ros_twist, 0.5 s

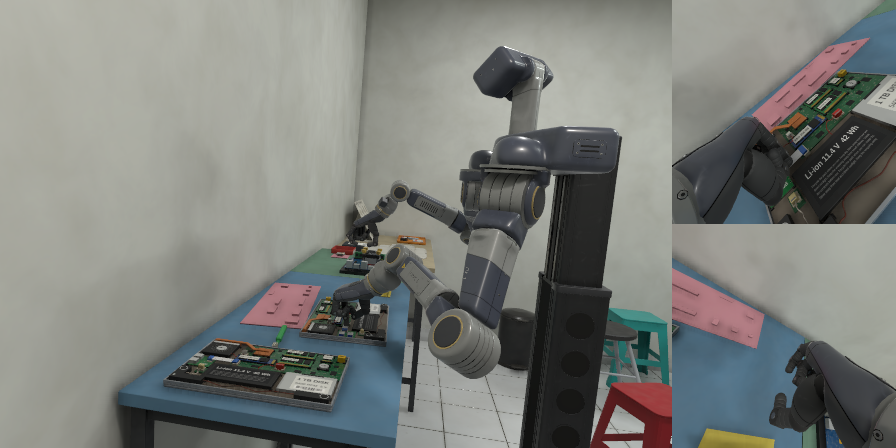R 429 -430 152, 0 0 -100, 98 -20 0, 20, tips 17 23 107, 17 71 108, 7 44 74, -10 40 66, -21 40 59. L 407 26 30, 13 -17 -98, -95 25 -17, 0, tips 21 -44 80, 17 -46 124, 6 -43 74, -10 -41 66, -22 -39 60. Base. Camera 259 1136 404, 17 -98 -11, -98 -18 7

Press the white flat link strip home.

right_twist: {linear: {x: 0.002, y: 0.000, z: -0.001}, angular: {x: 0.00, y: 0.00, z: 0.00}}
right_gripper: {position: 0.019}
right_thumb: {thumb_x: 0.000, thumb_y: 0.000, thumb_z: 0.000}
right_index: {index_x: 0.000, index_y: 0.000, index_z: 0.000}
right_middle: {middle_x: 0.000, middle_y: 0.000, middle_z: 0.000}
right_ring: {ring_x: 0.000, ring_y: 0.000, ring_z: 0.000}
right_little: {little_x: 0.000, little_y: 0.000, little_z: 0.000}
left_twist: {linear: {x: 0.001, y: -0.002, z: 0.042}, angular: {x: 0.00, y: 0.00, z: 0.00}}
left_gripper: {position: 0.000}
left_thumb: {thumb_x: 0.000, thumb_y: 0.000, thumb_z: 0.000}
left_index: {index_x: 0.001, index_y: -0.002, index_z: 0.000}
left_middle: {middle_x: 0.000, middle_y: 0.000, middle_z: 0.000}
left_ring: {ring_x: 0.000, ring_y: 0.000, ring_z: 0.000}
left_little: {little_x: 0.000, little_y: 0.000, little_z: 0.000}
cmd_vel: {linear: {x: 0.000, y: 0.000}, angular: {z: 0.000}}
